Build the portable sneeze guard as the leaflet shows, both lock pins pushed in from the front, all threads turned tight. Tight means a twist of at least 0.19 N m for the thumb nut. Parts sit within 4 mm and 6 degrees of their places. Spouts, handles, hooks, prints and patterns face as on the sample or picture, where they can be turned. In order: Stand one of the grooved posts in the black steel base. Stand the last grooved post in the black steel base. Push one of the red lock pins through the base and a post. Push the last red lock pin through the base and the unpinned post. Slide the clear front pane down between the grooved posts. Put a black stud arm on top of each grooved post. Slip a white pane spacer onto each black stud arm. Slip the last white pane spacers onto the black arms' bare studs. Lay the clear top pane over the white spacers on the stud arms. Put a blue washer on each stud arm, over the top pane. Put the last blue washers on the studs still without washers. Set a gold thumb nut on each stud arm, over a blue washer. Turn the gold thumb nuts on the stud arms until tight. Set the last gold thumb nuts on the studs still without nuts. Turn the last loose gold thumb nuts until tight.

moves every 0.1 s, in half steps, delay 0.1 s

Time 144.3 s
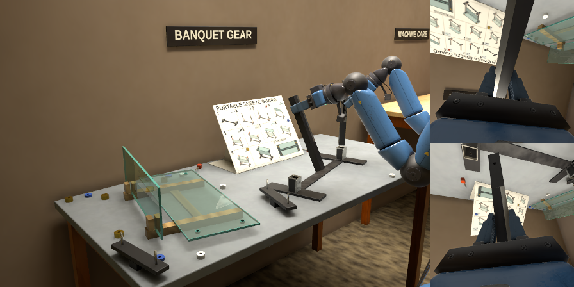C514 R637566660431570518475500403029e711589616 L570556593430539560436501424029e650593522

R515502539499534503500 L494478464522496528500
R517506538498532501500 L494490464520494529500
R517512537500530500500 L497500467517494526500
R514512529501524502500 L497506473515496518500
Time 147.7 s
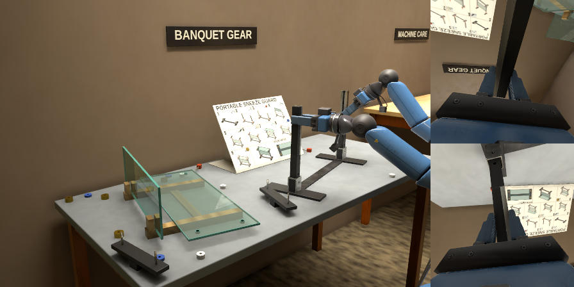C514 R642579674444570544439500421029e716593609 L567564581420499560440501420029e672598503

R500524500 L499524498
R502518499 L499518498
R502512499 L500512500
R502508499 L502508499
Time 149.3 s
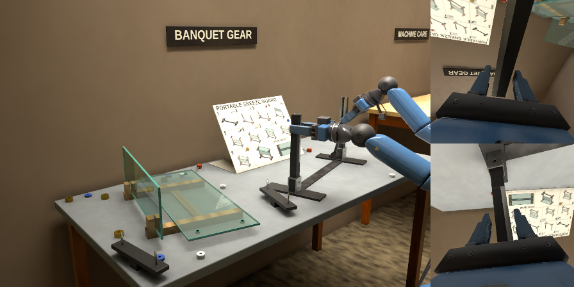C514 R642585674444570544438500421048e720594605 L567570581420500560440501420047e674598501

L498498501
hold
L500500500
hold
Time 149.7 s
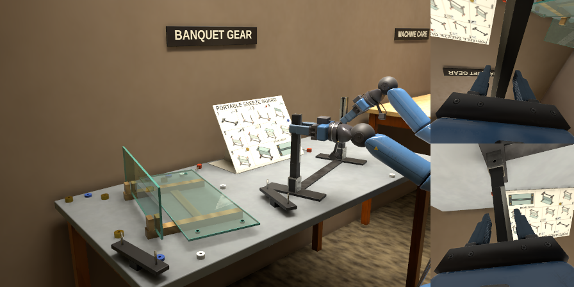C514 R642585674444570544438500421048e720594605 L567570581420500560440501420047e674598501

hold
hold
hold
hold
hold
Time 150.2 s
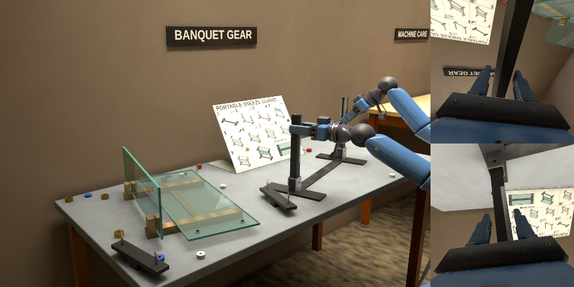C514 R642585674444570544438500421048e720594605 L567570581420500560440501420047e674598501

hold
R508490493 L502498499
R516478486500498500490 L504498499
R529460480 L505500496
R539442478 L506500494
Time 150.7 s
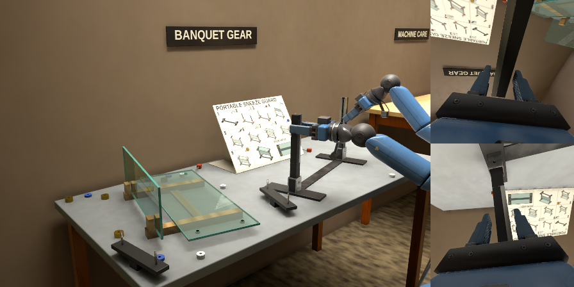C514 R644582672444570543439500421047e720594605 L567570581420500560440501420047e674598501

R540426493499498504500 L508498493
R534414512500496506500 L509498495
R524410532500496506500 L509500495
R514414546502496506500 L507502496
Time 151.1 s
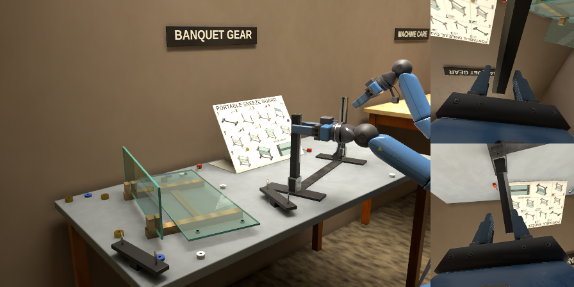C514 R652565671440568543441498419038e718592611 L569570579420500560440501420047e676598500

R500432561501496504500 L507500496
R487456572499494503500 L508498493
R471492577496494501500 L508500493
R460526575493494498500 L507500496
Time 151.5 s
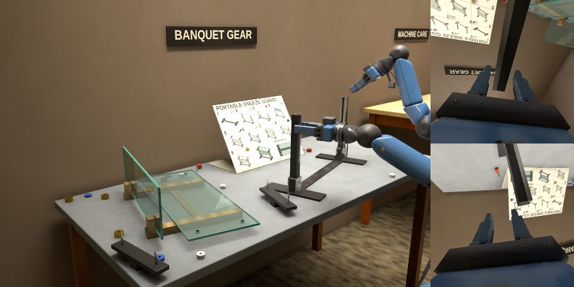C514 R652553684437566540444497417038e711583628 L570570578420500560440501420047e678598498

R455552566492494496500 L507500496
R452566558492496496500 L508500493
R452574552492496496500 L508500493
R453578548495496498500 L508498493
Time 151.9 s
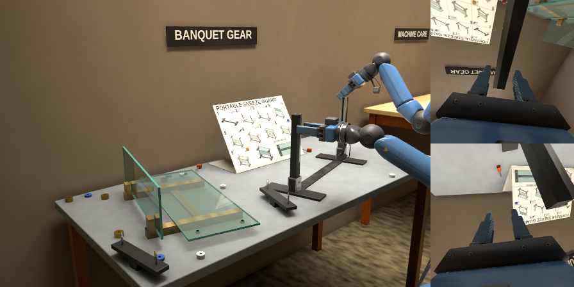C514 R641564700437571533447492415038e709579633 L572570577420500560440501420047e680598497

R453582541497496497500 L509498495
R453586531 L509500495
R456590519503498497500 L506500494
R458594508506500498500 L506500494
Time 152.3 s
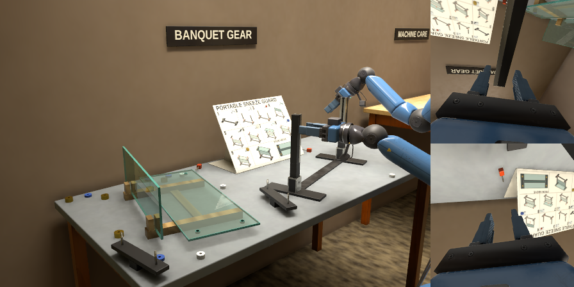C514 R631582709438573529450491414038e707578634 L574570576420500560440501420047e681597496

R460596501506500498500 L508500493
R463600496508500497500 L509498495
R464598493510500499500 L509498495
R467594490508502499500 L507500496
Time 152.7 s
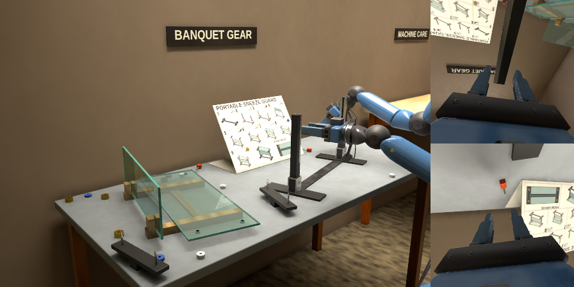C514 R623601710439573531450495414038e706580630 L575570574420500559441501420047e683597494

R476574491506502500500 L505500496
R485548493506500500500 L503500497
R494524494
hold
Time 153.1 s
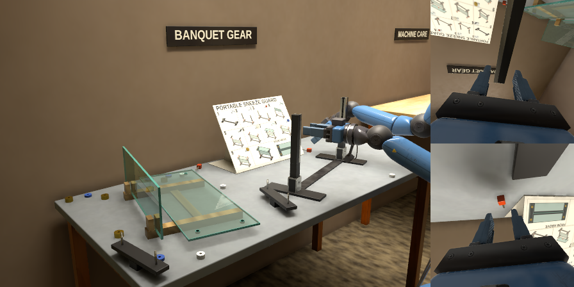C514 R618617708439571536449500414038e705581627 L577570574420500560440501420047e684597493

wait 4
R500500500
R498500501
hold
hold
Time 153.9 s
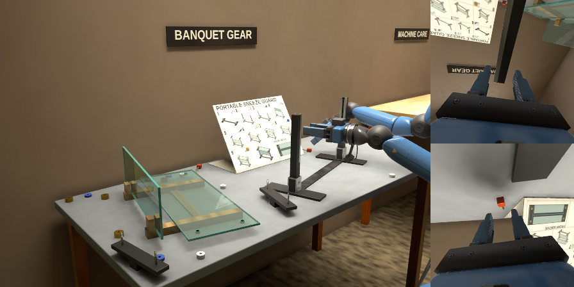C514 R618618708439571536449500414038e705582627 L577570574420500560440501420047e684597493

hold
R498510501
R495522504
R489532506
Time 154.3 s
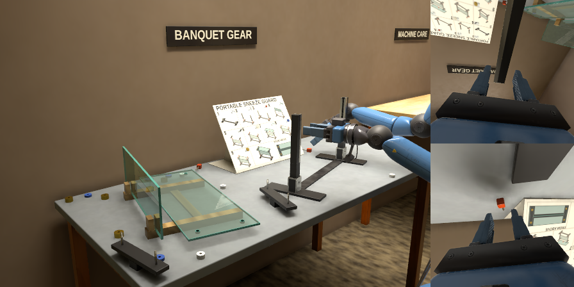C514 R617619708439571536449500414038e705581627 L577570574420500560440501420047e684597493

R487536506
R489532506
R493526504501498502462
R497514503
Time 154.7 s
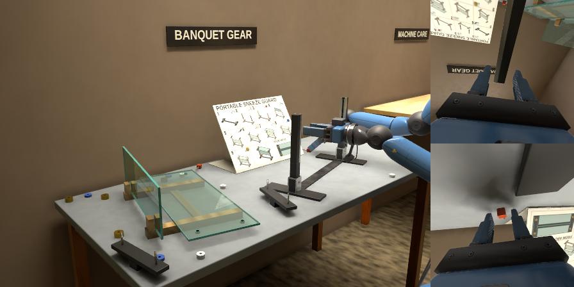C514 R615627710439571536450500414038e703580628 L577570574420500560440501420047e684597493

R499506503500500500500 L502498499
hold
hold
hold
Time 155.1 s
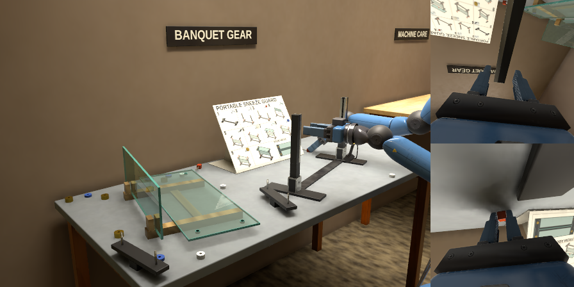C514 R614628710439570536450500413017e702579629 L577570574420500560440501420047e684597493

hold
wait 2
R502488499 L510508509497502497460
R502476499 L520518523491506492500
R504462501 L533530542483512489500
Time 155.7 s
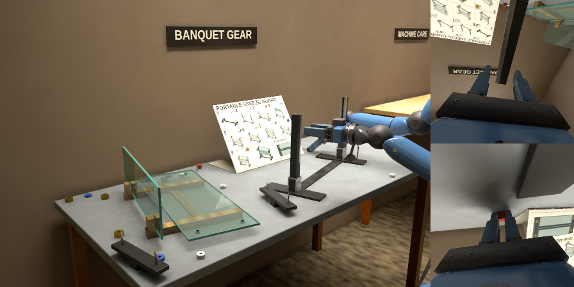C514 R614626710439570536450500413016e703579629 L578572575420502560440500420047e684597493

R513454500497500499500 L543542557477516487500
R532460500 L546548567476518485500
R551472500498502501500 L543548572476520485500
R565484493496504501500 L540548575474520486500
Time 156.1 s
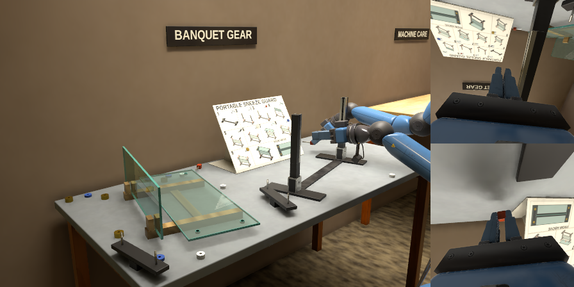C514 R619618710439571535450499414016e705580628 L587581588429521567430494428005e681597494

R571488486 L538548576473520484500
R569490474497502499500 L538548574473518484500
R566490465498504501500 L536546574474518486500
R562492458 L536546574473518484500
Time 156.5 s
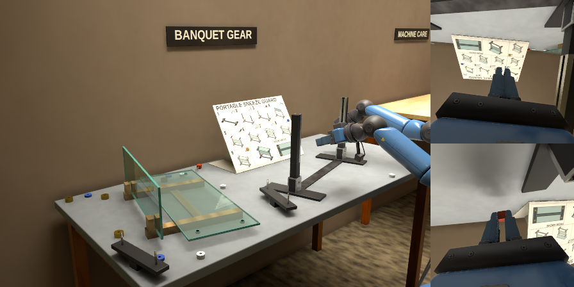C514 R635615706440572535447497415016e714587622 L596592605442542570420490441005e673598502

R555492450501504502500 L536546574473518484500
R551492445 L535544573473518484500
R550492443501504502500 L537544572473516484500
R548492442503504501500 L539542571473516484500
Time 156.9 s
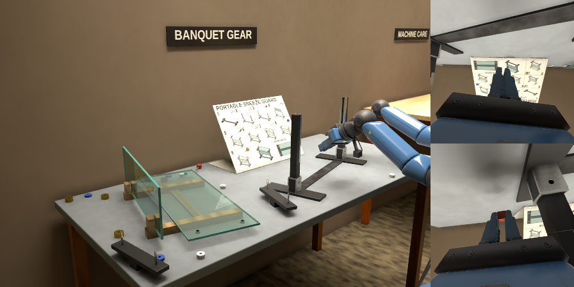C514 R646614696440571537445497416016e724594610 L602601619456560567413489453005e665597516

R545492438502504499500 L538542569474518486500
R541492435502506499500 L538540567474518486500
R537494435502506499500 L539540565473516484500
R529502435502504499500 L539538565473516484500
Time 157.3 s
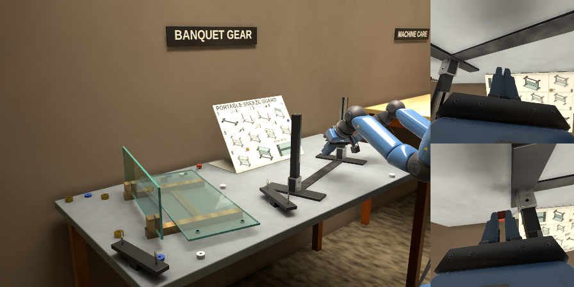C514 R657612680442570541441499419016e733597597 L612612637474579556406492468005e658592532

R520510434502502499500 L538538563473516484500
R503524440501502497500 L540536562474516486500
R486534448 L538532557477514487500
R481530464 L529524541482510489500
